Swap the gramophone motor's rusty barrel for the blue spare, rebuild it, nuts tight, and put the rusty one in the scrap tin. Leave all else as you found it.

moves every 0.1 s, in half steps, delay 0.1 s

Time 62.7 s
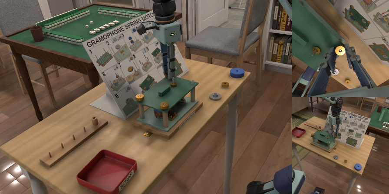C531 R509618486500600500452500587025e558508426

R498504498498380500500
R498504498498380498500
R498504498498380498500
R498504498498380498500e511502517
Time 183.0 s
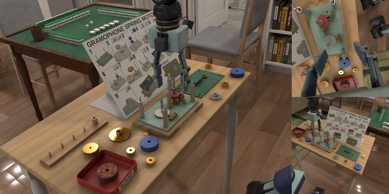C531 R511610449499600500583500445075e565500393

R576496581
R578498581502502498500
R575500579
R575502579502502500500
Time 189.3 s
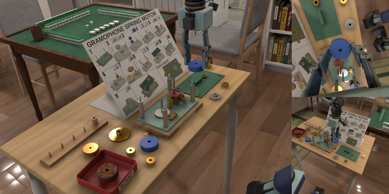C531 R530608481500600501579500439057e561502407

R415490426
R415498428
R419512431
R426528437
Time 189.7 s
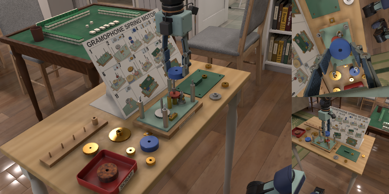C531 R512606465500600501579500439057e559502399

R447544455
R470550476
R489538491
R498520498
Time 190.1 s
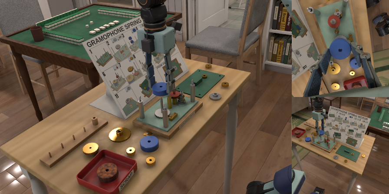C531 R500615455501600500579500439057e552507395

R500506500
hold
hold
hold
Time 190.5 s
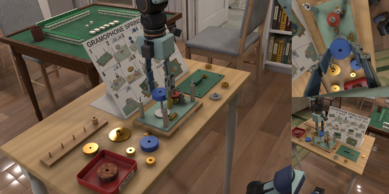C531 R499618454500600500579500439057e551508395

R502500500
R502504500
R502506500
R502508500
R500508500
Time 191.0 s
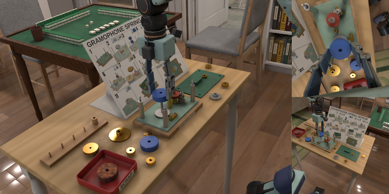C531 R500619454500600500579500439057e550508395

R500510500e490506495
R500510500
R500508500
R500508502
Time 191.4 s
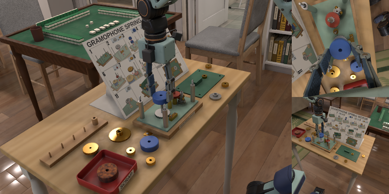C531 R500621454500600500579500439057e549509394

R500510500
R500510500
R500510500
R500508500
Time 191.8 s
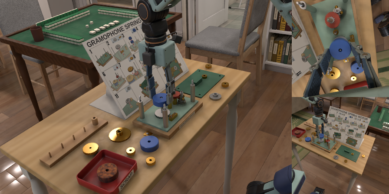C531 R500623454500600500579500439057e547510395

R500508500
R502508500
R502510500
R500510500
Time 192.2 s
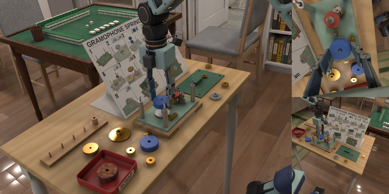C531 R500626454500600500579500439057e546510395

R500510500
R500508500
R500508500
R500510500
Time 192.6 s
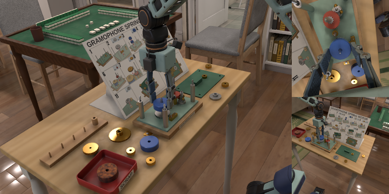C531 R500628454500600500579500439057e545511395

R500510500
R500508500
R500508500
R500510500
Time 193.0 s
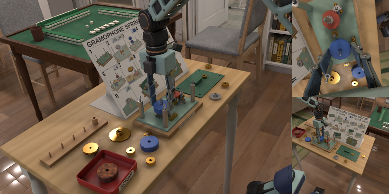C531 R500630454500600500579500439057e544512396

R500510500
R500508500
R500508500
R500510500
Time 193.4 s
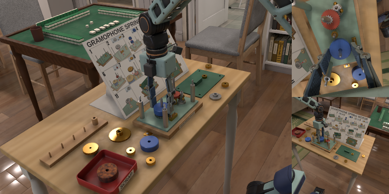C531 R500633454500600500579500439057e543513396

R502510500
R502510500
R500500500
hold
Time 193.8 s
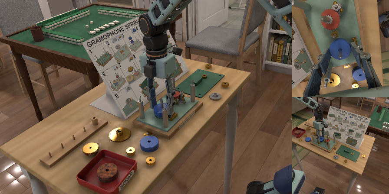C531 R500633454500600500579500439057e542514397

hold
hold
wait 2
R502500500500500500518
hold
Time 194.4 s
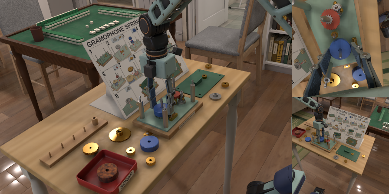C531 R500633454500600500579500439057e543513396

hold
hold
hold
hold
R500482500
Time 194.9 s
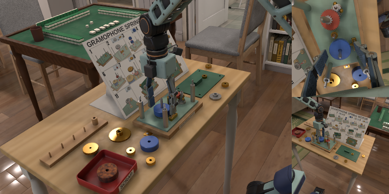C531 R500633454500600500579500439075e543513397

R500462500
R500448500
R498442498
R498444496
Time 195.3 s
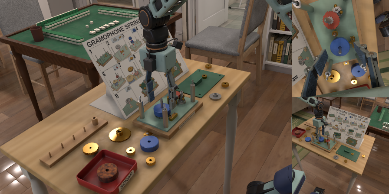C531 R500626454500600500579500439075e546510396

R495448490
R488464469
R478480443
R473502424
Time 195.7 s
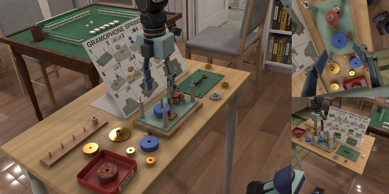C531 R499616451500600500579500439075e552507393

R468522414
R468542416
R473554424500500500500
R478568437
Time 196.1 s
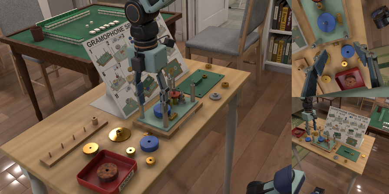C531 R492620433500600500579500439075e552507385

R483576453e466532474
R490568473
R495548488
R500526498
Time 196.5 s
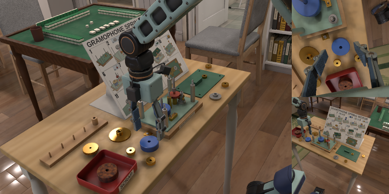C531 R489635423501600500579500439075e545514380

hold
hold
hold
hold
